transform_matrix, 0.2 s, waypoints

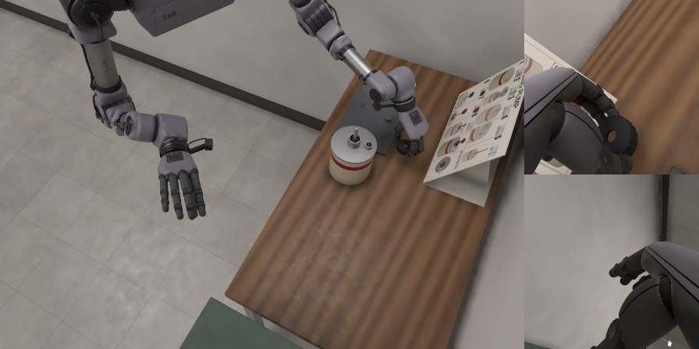R 524 -238 465, 83 -30 -46, 49 0 87, 96, tips 15 -12 123, 26 105 124, 5 106 125, -16 106 122, -40 102 103. L 463 459 81, -1 0 -100, -100 -2 1, 42, tips 15 -19 124, 23 -76 125, 5 -76 125, -12 -41 57, -27 -38 53. Base. Camera 959 -277 1240, -48 22 -85, 51 86 -7
right matrix: 0.258 0.487 0.834 0.524 0.955 0.003 -0.297 -0.238 -0.147 0.873 -0.464 0.465; gripper: 0.096; thumb: 0.015 -0.012 0.123; index: 0.026 0.105 0.124; middle: 0.005 0.106 0.125; ring: -0.016 0.106 0.122; little: -0.040 0.102 0.103
left matrix: 0.018 -1.000 -0.005 0.463 -1.000 -0.018 0.001 0.459 -0.001 0.005 -1.000 0.081; gripper: 0.042; thumb: 0.015 -0.019 0.124; index: 0.023 -0.076 0.125; middle: 0.005 -0.076 0.125; ring: -0.012 -0.041 0.057; little: -0.027 -0.038 0.053
base: 0.000 0.000 0.000

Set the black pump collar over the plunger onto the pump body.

right matrix: 0.261 0.486 0.834 0.524 0.954 0.001 -0.299 -0.238 -0.146 0.874 -0.464 0.465
left matrix: 0.188 -0.982 -0.001 0.454 -0.982 -0.188 0.000 0.457 0.000 0.001 -1.000 0.107; gripper: 0.027; thumb: 0.017 -0.039 0.120; index: 0.022 -0.064 0.123; middle: 0.005 -0.065 0.122; ring: -0.011 -0.041 0.057; little: -0.027 -0.039 0.052
